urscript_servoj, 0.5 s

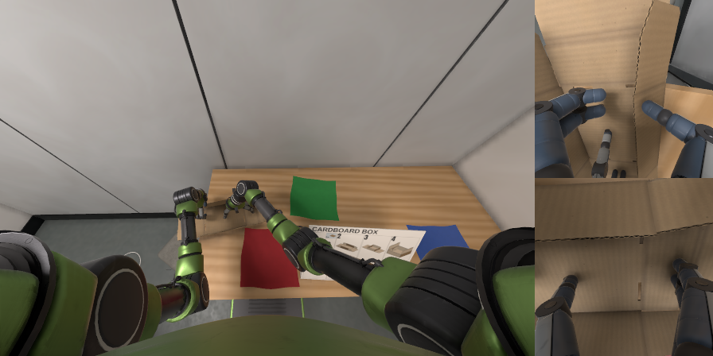R joints -36 24 58 39 -70 100, 483 150 16, 0 -1 -100, 27 -96 1, 126, tips 0 -75 145, 12 74 147, -12 74 147. L joints 16 0 94 9 -62 164, 487 326 36, -13 -1 -99, 99 3 -13, 44, tips 0 31 129, 12 -29 130, -12 -30 130. Torso joints 693. Base. Camera 102 -1 907, 56 0 -83, -1 -100 0
servoj([-0.6254, 0.4175, 1.0050, 0.6856, -1.2304, 1.7536]) # right
rq_move(0) # right
set_thumb([0.000, -0.075, 0.145]) # right
set_index([0.012, 0.074, 0.147]) # right
set_middle([-0.012, 0.074, 0.147]) # right
servoj([0.2796, -0.0048, 1.6460, 0.1517, -1.0895, 2.8656]) # left
rq_move(167) # left
set_thumb([0.000, 0.031, 0.129]) # left
set_index([0.012, -0.029, 0.130]) # left
set_middle([-0.012, -0.030, 0.130]) # left
set_torso([0.693])
set_base([0.000, 0.000, 0.0000])

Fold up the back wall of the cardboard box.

servoj([-0.6250, 0.4232, 0.9597, 0.6919, -1.2083, 1.7358]) # right
rq_move(20) # right
set_thumb([0.000, -0.068, 0.148]) # right
set_index([0.012, 0.066, 0.149]) # right
set_middle([-0.012, 0.066, 0.149]) # right
servoj([0.2772, 0.0028, 1.6376, 0.1401, -1.0996, 2.8696]) # left
rq_move(197) # left
set_thumb([0.000, 0.026, 0.129]) # left
set_index([0.012, -0.030, 0.130]) # left
set_torso([0.692])
